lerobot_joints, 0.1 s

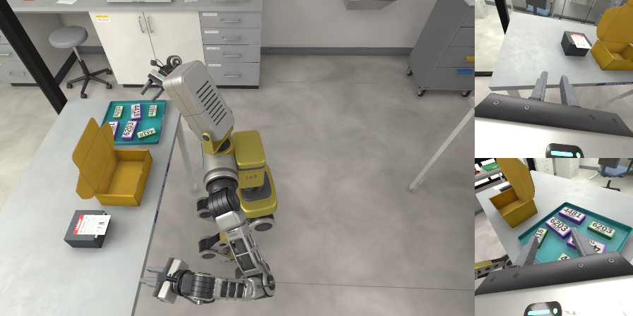R joints 2 52 58 108 -73 100 -35, 350 -429 144, 68 61 -41, 69 -72 7, 65. L joints -30 48 81 128 107 -82 -19, 305 418 139, 82 -38 -42, -42 -91 -1, 26. Torso joints 269. Base. Camera 53 729 1049, -7 -62 -78, -99 13 -2
{"right_j1.pos": 2.0, "right_j2.pos": 52.3, "right_j3.pos": 57.5, "right_j4.pos": 108.3, "right_j5.pos": -73.3, "right_j6.pos": 99.7, "right_j7.pos": -34.8, "right_grip.pos": 59, "left_j1.pos": -29.8, "left_j2.pos": 47.6, "left_j3.pos": 80.9, "left_j4.pos": 127.6, "left_j5.pos": 107.2, "left_j6.pos": -82.5, "left_j7.pos": -19.3, "left_grip.pos": 23, "t1.pos": 269.0, "forward.pos": 0.0, "left.pos": 0.0, "turn_left.pos": 0.0}

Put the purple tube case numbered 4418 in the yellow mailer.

{"right_j1.pos": 9.3, "right_j2.pos": 61.3, "right_j3.pos": 42.7, "right_j4.pos": 93.5, "right_j5.pos": -66.9, "right_j6.pos": 100.6, "right_j7.pos": -51.4, "right_grip.pos": 59, "left_j1.pos": -29.8, "left_j2.pos": 47.6, "left_j3.pos": 80.9, "left_j4.pos": 127.6, "left_j5.pos": 107.2, "left_j6.pos": -82.5, "left_j7.pos": -19.3, "left_grip.pos": 23, "t1.pos": 269.0, "forward.pos": -0.1, "left.pos": 0.0, "turn_left.pos": 0.0}
